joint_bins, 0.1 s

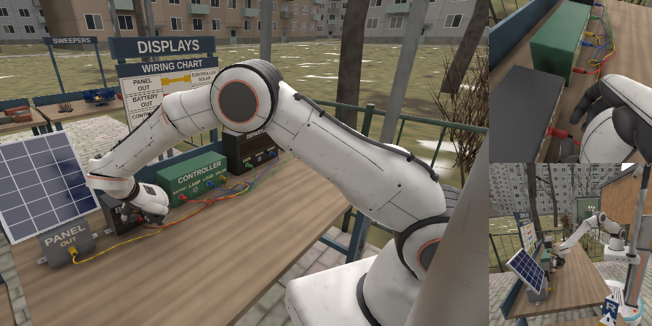R joints -52 52 73 -58 66 133, 616 492 49, 29 33 -90, 40 -89 -20, 14, tips 24 41 154, 25 92 156, 9 61 105, -14 57 94, -31 55 84. Torso joints 537. Base. Camera -142 374 594, 85 -27 -44, -31 -95 -1

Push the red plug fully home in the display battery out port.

128 132 124 128 128 127 26 128 128 128 128 128 128 128 128 128 128 128 128 128 128 128 128 128 128 128
